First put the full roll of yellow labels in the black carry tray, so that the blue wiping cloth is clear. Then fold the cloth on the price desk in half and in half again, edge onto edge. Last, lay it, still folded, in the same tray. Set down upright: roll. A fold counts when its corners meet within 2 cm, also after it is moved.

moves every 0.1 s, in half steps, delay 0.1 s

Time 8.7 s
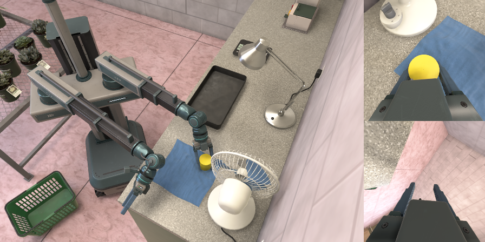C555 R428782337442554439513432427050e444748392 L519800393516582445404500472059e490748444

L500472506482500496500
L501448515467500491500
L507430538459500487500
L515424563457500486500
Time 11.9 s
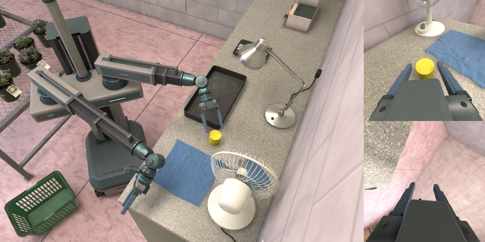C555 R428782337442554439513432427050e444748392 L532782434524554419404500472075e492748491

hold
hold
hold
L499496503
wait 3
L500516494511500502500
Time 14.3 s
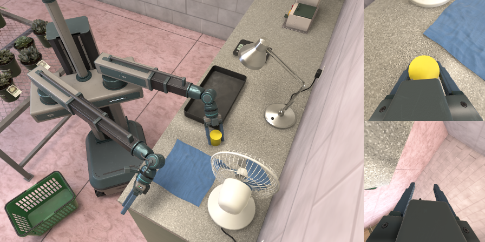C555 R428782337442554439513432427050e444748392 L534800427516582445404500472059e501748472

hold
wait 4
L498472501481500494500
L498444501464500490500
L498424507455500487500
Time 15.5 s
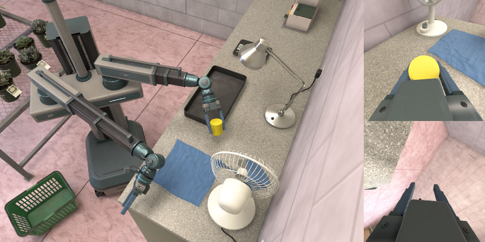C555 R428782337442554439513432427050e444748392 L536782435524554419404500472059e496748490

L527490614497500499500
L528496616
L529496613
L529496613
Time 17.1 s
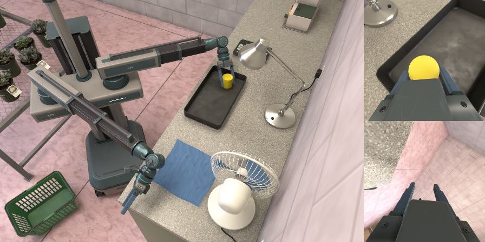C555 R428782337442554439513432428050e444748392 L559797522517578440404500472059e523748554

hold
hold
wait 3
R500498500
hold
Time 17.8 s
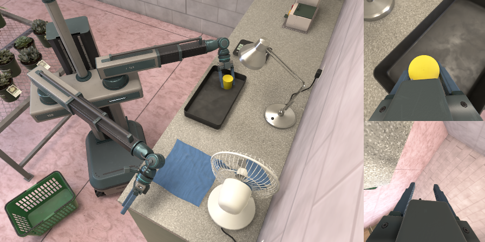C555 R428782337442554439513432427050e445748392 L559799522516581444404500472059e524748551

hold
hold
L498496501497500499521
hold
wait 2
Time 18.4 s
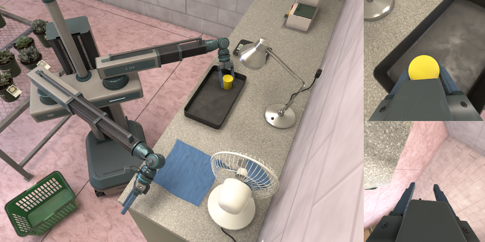C555 R428782337442554439513432427050e445748392 L559799522516581444404500472059e524748551

hold
R498496501
hold
hold
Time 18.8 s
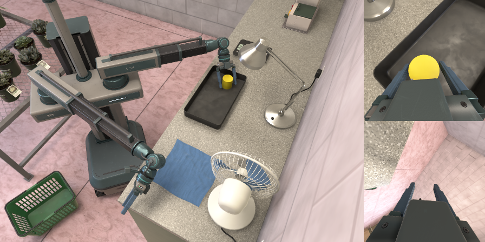C555 R428782337442554439513432428050e445748392 L559799522516581443404500472080e524748552

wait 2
R509498507507494506500 L494474513484502502500
R524498514514486514500 L492448524465504504500
R543496525521478522500 L491424522451506505500
R553498529527474526500 L488408502444506506500
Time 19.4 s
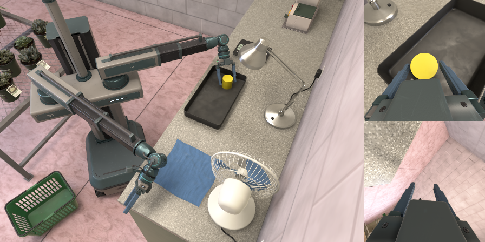C555 R431782338442554439521437425050e447748393 L558794525514573433404495474080e525748559

R553500529527476526500 L473418457456504501500
R546500526524478523500 L459444411471502498500
R542500523520478520500 L450468386487502494500
R545500524520480520500 L450488388497504491500
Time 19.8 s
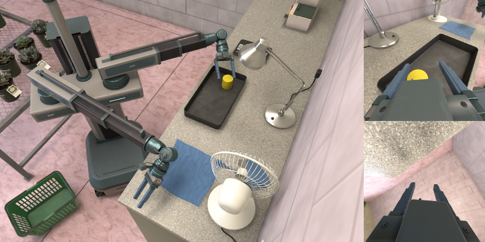C555 R443782344443555439546459421050e458748398 L553778516511548413403486480080e522748562

R546500526520480518500 L450496386501506485500
R545502524519482517500 L450500388505510479470
R541502523516484515500 L451502390506512475500
R540502522516484513500 L453502389507514472500
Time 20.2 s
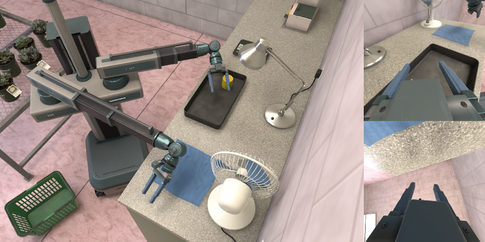C555 R453783350444556438562479425050e467748403 L542778490512547413401497485080e510748540

R538502522515486512500 L450504388508516469500
R538502522513486512500 L448506389509518467500
R540504522514486510500 L451508390512518468500
R540506522514488508500 L452510392512518470500
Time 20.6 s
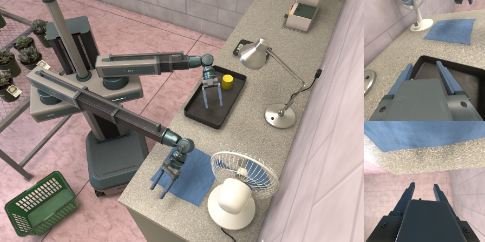C555 R463784355446557439572494431050e474748406 L532780465513550414402521498057e499748519

R538512522514488503500 L451510390511520472500
R537518520517488500500 L452512392510522481500
R540524522520488497500 L452520392513526501500
R541528523519488493500 L453528396518532521500
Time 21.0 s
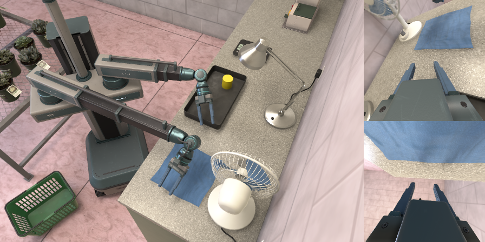C555 R472787359449563441578505438050e481748409 L522783440510556418409539516050e491748497

R535526521515488488500 L460538408527532533500
R528522517510488486500 L467542427536530534500
R520516514505488483500 L474534446536524527500
R514510510503492484500 L482524462528516517500
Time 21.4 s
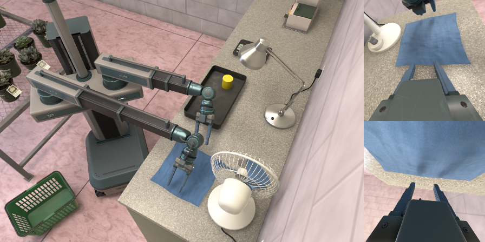C555 R480794364460573444584505446050e483748411 L513792419478570432411514543050e503748472

R507504506501496491500 L489510481516508509500
hold
hold
hold
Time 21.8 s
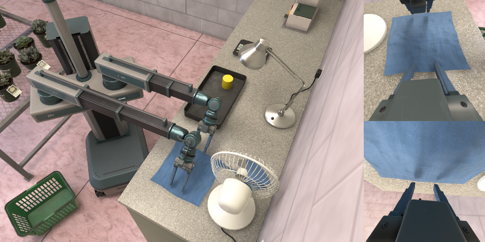C555 R483796365467576444586500450050e480748413 L511796414467576444413500550050e508748461

hold
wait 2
R496496500
hold
hold
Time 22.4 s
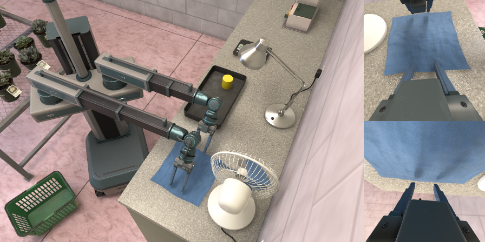C555 R482796365467576444586500450050e480748412 L511796414468576443413500550050e508748461

hold
R492504496505500496500 L496504500506500498500
R488512490511500494500 L495514498512500493500
R487518488516500492500 L495520498516500490500
R491522493517498489500 L496520501517500489500
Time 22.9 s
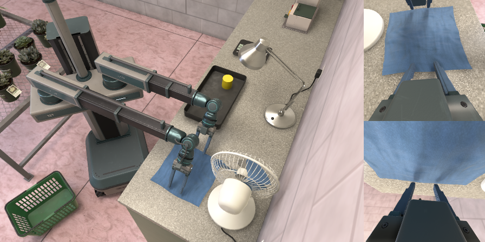C555 R481798363469580448586500449050e478748410 L510798413470580448413500550050e507748459

R492518496514500491500 L498516501514500491500
R496510500511500494500 L498510501511500494500
R499504503
hold
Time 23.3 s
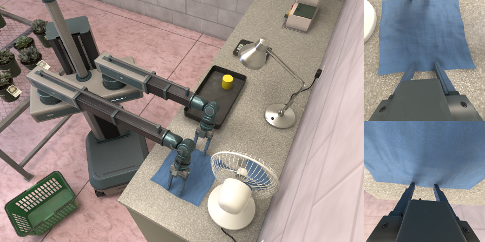C555 R480802362474586456587500450050e474748404 L510802413475586456413500550050e505748455

hold
R500500500501500497490 L498500501502500499490
R500500500501500497490 L498500501502500499490
R498500501499500498490 L498500501500500500490
L498500501500500500490
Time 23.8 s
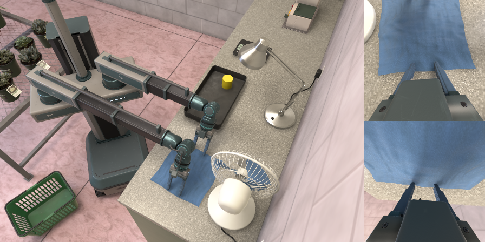C555 R480802362474586456587500450050e474748403 L510802413475586456413500550044e504748454

R500500500501500497490 L498500501502500499490
R502500499501500497490 L500500500502500499490
R502500499499500498490 L499500498500500500490
R502500499499500498490 L498500501500500500490
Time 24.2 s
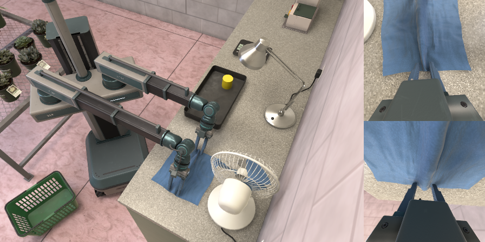C555 R479802362474586456587500450034e474748403 L510802414475586456413500550024e504748454

R499500498502500499490 L498500501502500499490
R499500498502500499490 L499500498502500499492
R501500497501500497490 L499500498502502499494
R499500498501500497490
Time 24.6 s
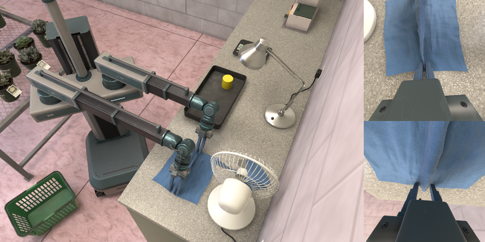C555 R480802362474586456587501450027e474748403 L510802414475586455413500550006e504748455

R499500498499500498490
R499500498499500498490
R500500500500500500494
R500500500500500500494
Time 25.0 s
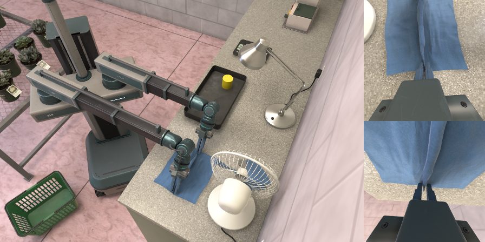C555 R480802362475586456587500450011e474748403 L510802414475586456414500550004e505748454

hold
hold
R499486498482502492500 L497486499483500494500
R502470499467504485500 L499468496465502485500
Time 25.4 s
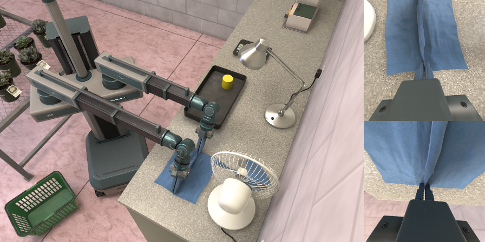C555 R480802362475586454587498450003e474748403 L510802414475586455414502550003e505748454

R500456504461504480500 L498456501460504478500
R500452504461504476500 L499452503462504473500
R501452504465506475500 L501452502464506473500
R506450504468506476500 L503450503467506469500
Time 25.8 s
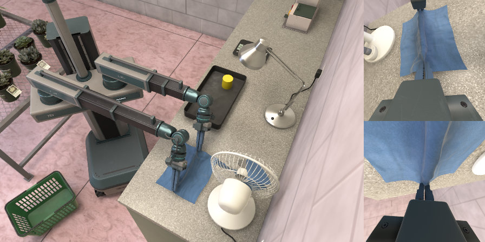C555 R480794362486572432582470451003e467748416 L511793413487572432418531548003e497748466

R510446505467506480500 L505446507467504469500
R514440503466506483500 L504440511466504472500
R527432505463504486500 L506432515465502479500
R543428508464500490500 L508428523465500485500
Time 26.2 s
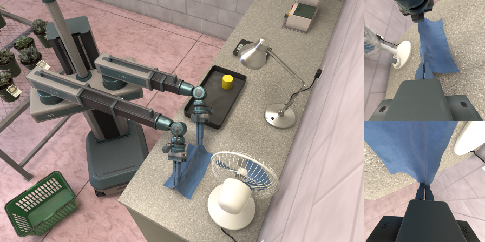C555 R484782363492554416574447459003e465748426 L512782415498554416430559539003e490748477

R564442513473488495500 L513440536471492498500
R579460518482478498500 L518460542482484509500
R587472521489474500500 L520474544490478512500
R588480525493470498500 L522482543493474509500
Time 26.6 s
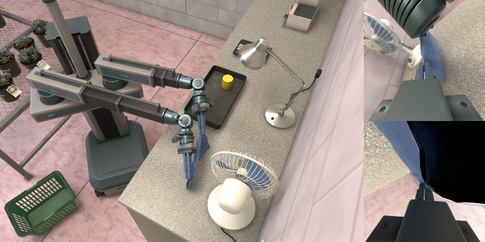C555 R497772365502538408574438475003e472748434 L515772421504538408428565524003e488748487

R589486529496468495500 L523486540495472508500
R589490533499468492500 L527488539495472508500
R590494535501470491500 L531492538495474510500
R588494536503470490500 L535496538497476514500
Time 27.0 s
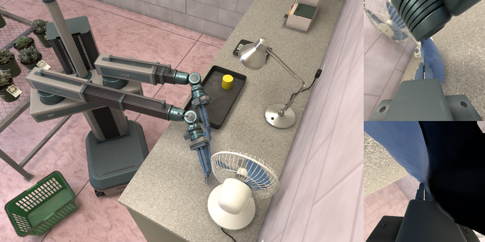C555 R520770373527535410575434497003e478748438 L522770432523534409420560503003e484748495

R585496539505472490500 L538500535496478518500
R577500540506474493500 L535502532496480523500
R545508530508474499500 L512508526497484527500
R502516516510478503500 L480518516502488529500
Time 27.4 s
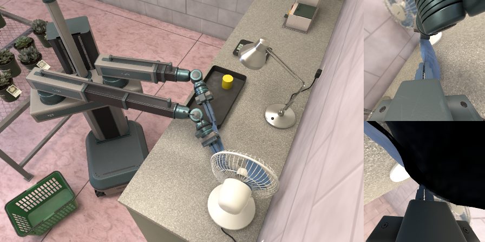C555 R538771381547536419571430510003e485748440 L530771439531536412412546487003e485748499

R453522500510484509500 L445524501505492530500
R427526493508490516500 L424526490505494532500
R424524490504494518500 L423524488505498537500
R432520489504494516500 L433522491503500542500
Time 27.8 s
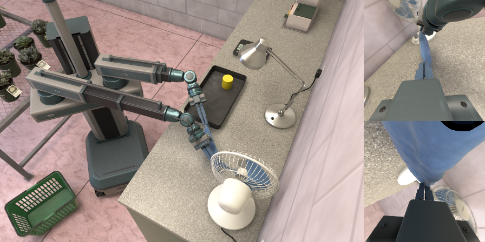C555 R528777381551545427576436513003e474748437 L518777438527545415404524483003e478748498

R442520492506494515500 L444520493503500544500
R443524491506494517500 L446522492506500545500
R444536493511492524500 L444536493517502541500
R443548491515490531500 L442548494526504531500
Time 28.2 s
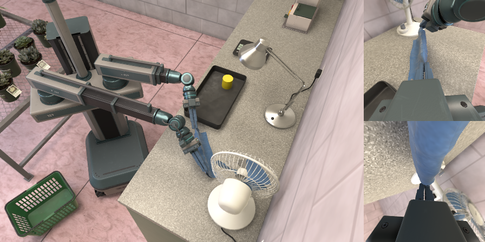C555 R515783379548555432583446515003e463748433 L505782437510555417402492483003e475748496

R443556491519488534500 L445556495534504517500
R447556496523488534500 L447558496539506507500
R456550497524490530500 L454550498537506501500
R467538497521492522500 L466538500529504498500
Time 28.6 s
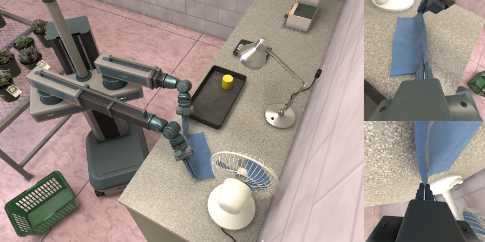C555 R504795377538575446592465516003e458748425 L494795435500575434403485483003e471748488

R480520499511494513500 L481520501516502498500
R492506501504498505500 L494504500506502498500
hold
hold
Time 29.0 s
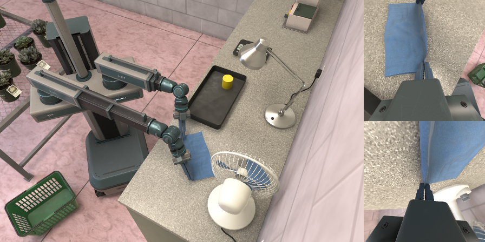C555 R501799377533582453594472517003e458748419 L491799435500582442402488483003e468748483

R498496501
hold
hold
R499496503
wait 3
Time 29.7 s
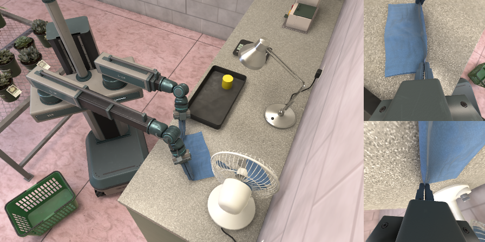C555 R501799377533582453594471516003e458748419 L491799435500582442402488483003e468748483

R498496501500500500517 L498496501500500500517
hold
hold
L496498501
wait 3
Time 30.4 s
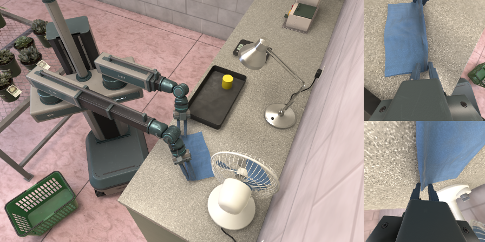C555 R501799377533582453594472516020e458748419 L491799435500582442402488483020e468748482

hold
L498496501
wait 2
R491484499499496485500 L491486499493508526500
R487470499496494472500 L484470497490516553500
R483464500494494472500 L487466499496520559500
R484466504495498474535 L490466497505524554535
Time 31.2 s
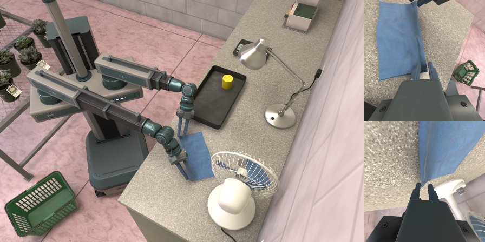C555 R499796377544576452590460520020e451748420 L489796434476576440407464491020e478748483

R486478520509516473500 L506476483498532522500
R488490536525534469500 L525490469485538488500
R491496544533542469500 L534498464478540474500
R491500544536544470500 L536500463476538470500
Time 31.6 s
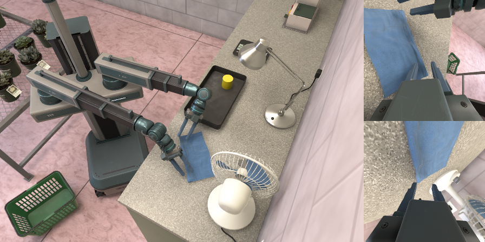C555 R497792382552571452580440500048e442748424 L492792430454571446412456517042e496748475

R492500543538544469500 L538500465476538468500
R492498543538544469500 L538498465478538470500
R495500544540542470500 L536498465479536472500
R496502542542540470500 L537500467479534472500
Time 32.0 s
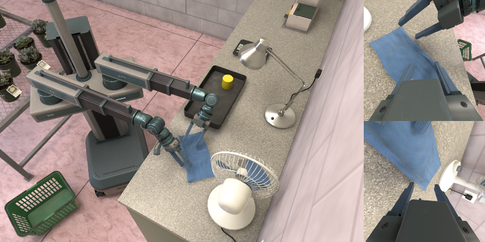C555 R496793392553572454557430457055e440748432 L501793421455572447414481548055e505748467

R496502540544536469500 L536500470479534472500
R497500537548530469500 L535500472482532475500
R497502533554524472500 L532500476484528478500
R498502530555520476500 L530500476486526480500
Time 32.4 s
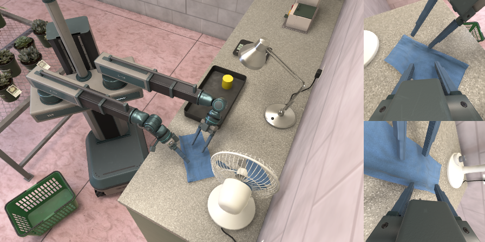C555 R495794400559573466526443422055e436748434 L510794415456573448429506570055e513748460

R500500530554518480500 L528500479486524480500
R500498528552516485500 L525500480487522481500
R499498515531508493500 L513498489492514490500
R498496507
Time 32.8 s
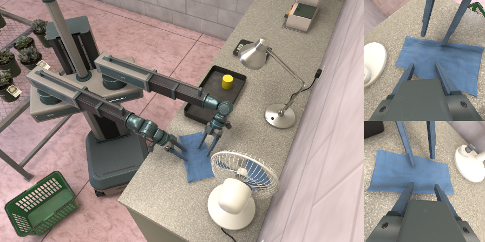C555 R496794406566574487509475403055e433748428 L516795410457574449444523580055e520748454

R497496503502500499500 L499496503
hold
R497500499501498502500 L499498503502502499500
R496510501509494507500 L496508508511514500500
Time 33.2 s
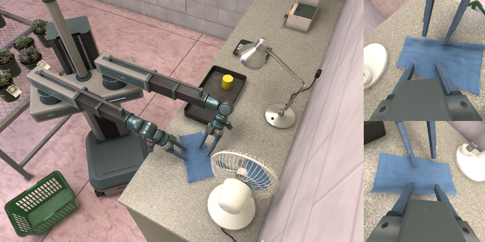C555 R496795406566574489509478403055e432748427 L516795410457574449445523580055e521748454

R493520505518488515500 L496518512524528502500
R495526504522486520500 L497524510529536498500
R497526503521486522500 L498524507530538493500
R497518503515488518500 L498518505524528491500
